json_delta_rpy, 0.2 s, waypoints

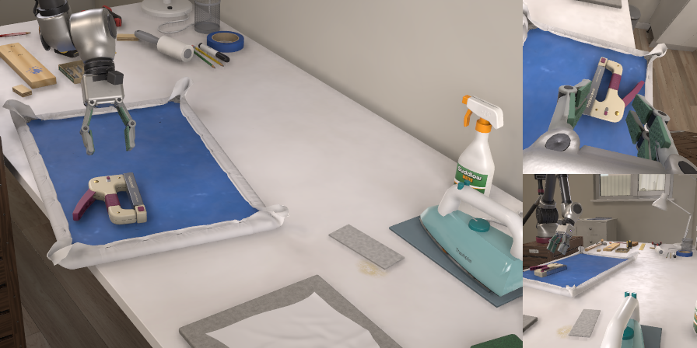R 546 -442 126, -17 -58 -80, -96 27 0, 70. Camera -109 -1913 998, 50 70 -51, 83 -56 4

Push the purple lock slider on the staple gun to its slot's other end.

{"arm": {"position": {"x": -2.8, "y": -1.6, "z": -13.9}, "rotation": {"roll": 0.1, "pitch": 0.1, "yaw": -0.6}, "grip": 0.27}}
